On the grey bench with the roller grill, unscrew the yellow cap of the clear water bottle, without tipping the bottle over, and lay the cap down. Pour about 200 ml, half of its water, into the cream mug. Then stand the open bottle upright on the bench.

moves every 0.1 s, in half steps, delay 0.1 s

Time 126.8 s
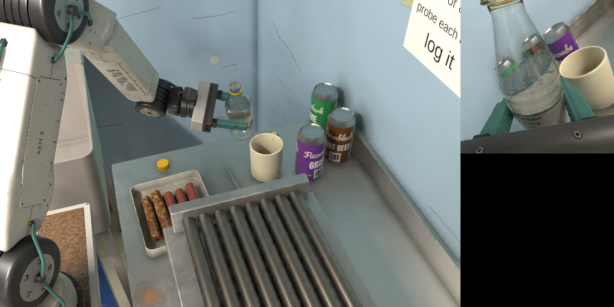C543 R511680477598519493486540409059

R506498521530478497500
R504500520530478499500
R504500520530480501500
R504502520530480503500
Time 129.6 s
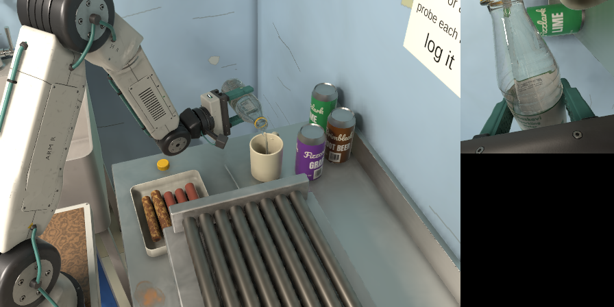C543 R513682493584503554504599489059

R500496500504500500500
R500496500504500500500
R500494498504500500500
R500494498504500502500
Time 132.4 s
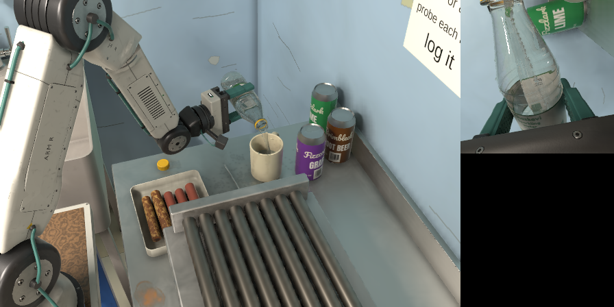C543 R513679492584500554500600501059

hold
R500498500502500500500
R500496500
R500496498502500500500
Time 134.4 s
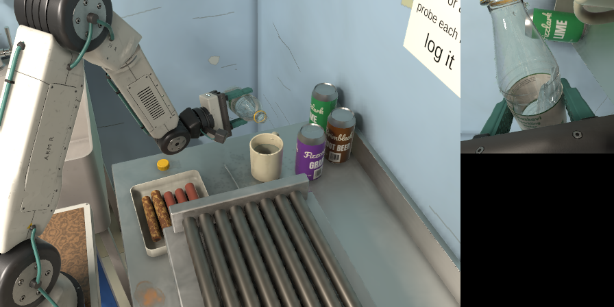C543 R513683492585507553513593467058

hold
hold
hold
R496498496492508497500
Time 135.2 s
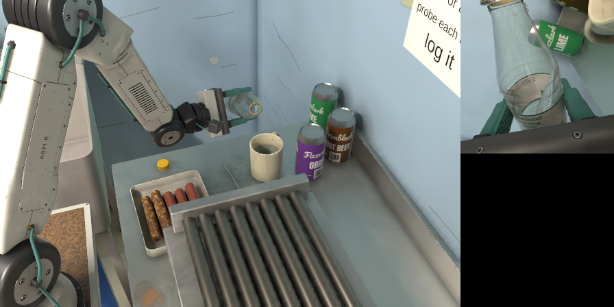C543 R513681489590511543514585450058

R494494481472522495500
R494496479472522497500
R494494479472522497500
R496496478470524497500
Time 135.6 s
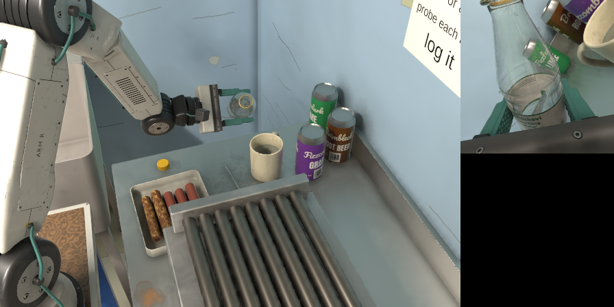C543 R512680485596515524507572430058

R498496478470524499500
R498496478472522501500
R496496478472522503500
R496498478472524503500
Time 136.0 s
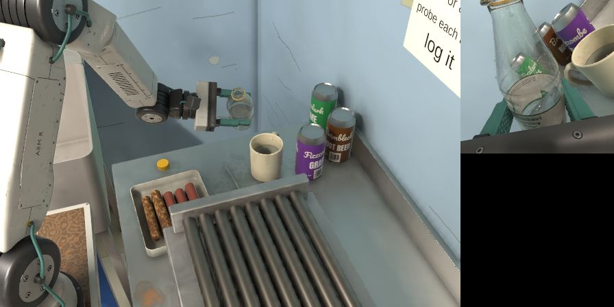C543 R511680480598518504493554416058

R496500478472524503500
R496504478471522505500
R494506479473522508500
R496510484473524510500
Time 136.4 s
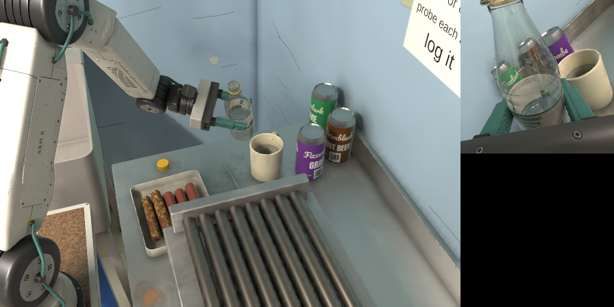C543 R510680475596520482476533409058

R495512485473524510500
R497514490473522510500
R497514492475520510500
R499518494483516508500
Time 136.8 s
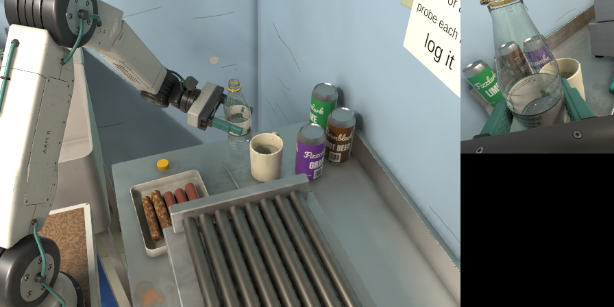C543 R509683472590521461459511410058

R498520496489510505500
R498516498
R500512498
R500508500500500500500
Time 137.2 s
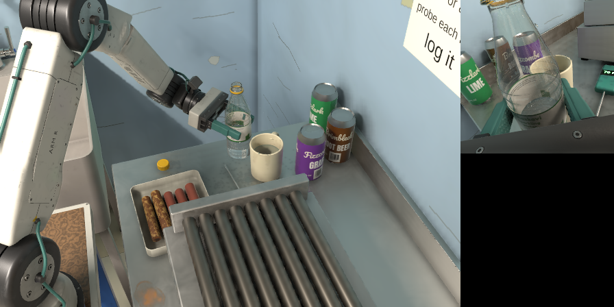C543 R509687471585520452451501413058

R500506500
hold
R500500500
R500500500
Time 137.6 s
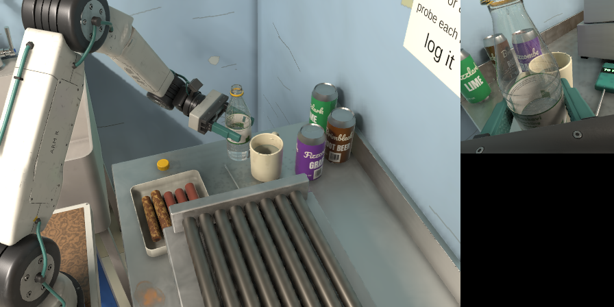C543 R509688471585520452451500413058

hold
R500500500500500500523
hold
hold
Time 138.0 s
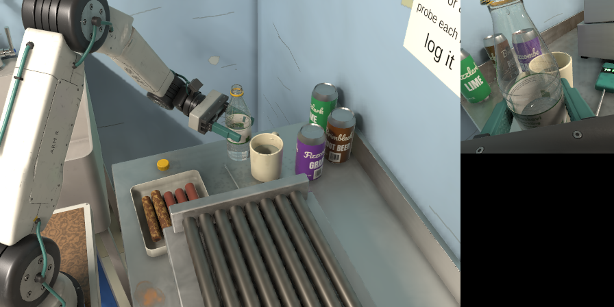C543 R509688471585520452451500413058

hold
hold
hold
R496500500
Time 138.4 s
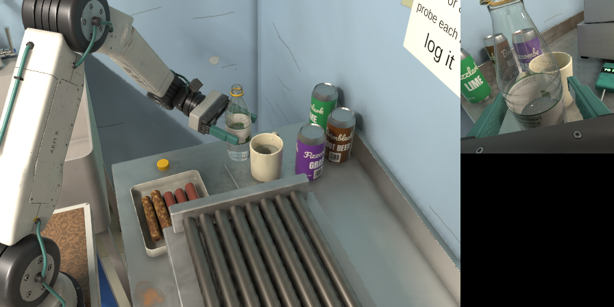C543 R509688471585520452451500413081

R483492508
R464484521
R445472531
R432460538
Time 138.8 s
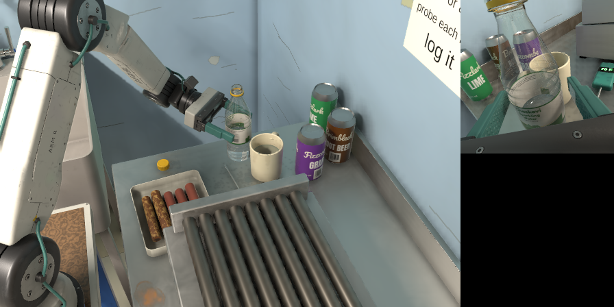C543 R505687473585520452451500413081

R428450541
R430446540
R443450531
R458458524
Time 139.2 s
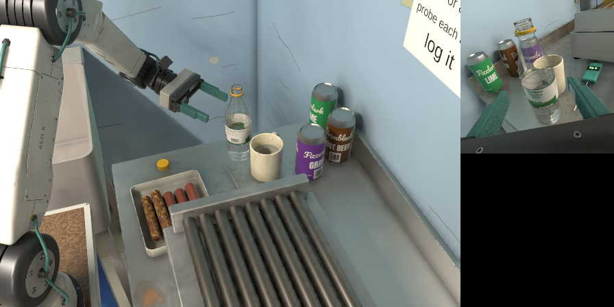C543 R489677482585520452451500413081

R477476514
hold
hold
hold
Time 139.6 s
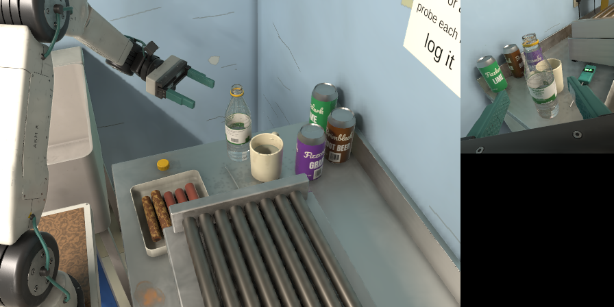C543 R484671485585520452451500413081

hold
hold
hold
hold
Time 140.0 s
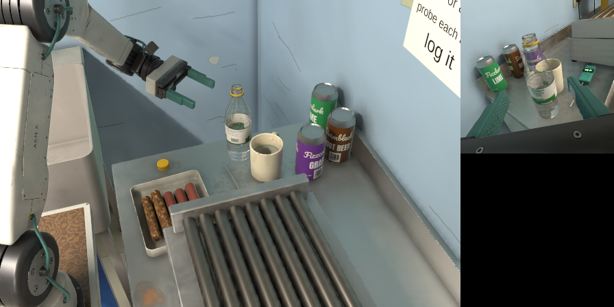C543 R484671485585520452451500413081

hold
hold
hold
hold
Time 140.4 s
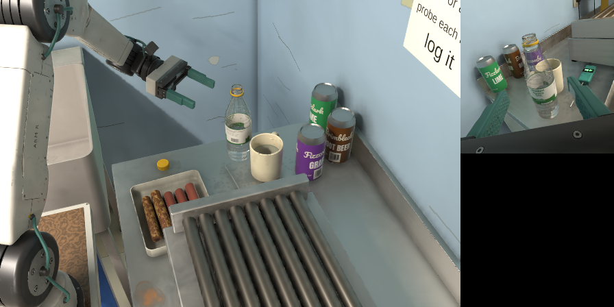C543 R484671485585520452451500413081

hold
hold
hold
hold
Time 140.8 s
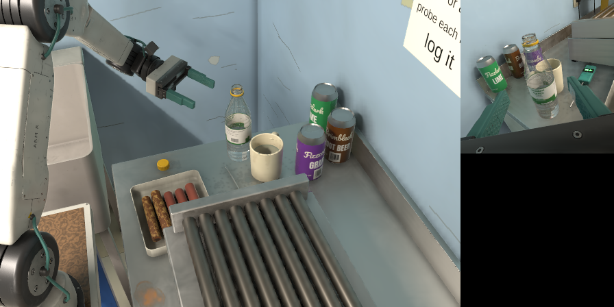C543 R484671485585520452451500413081

done
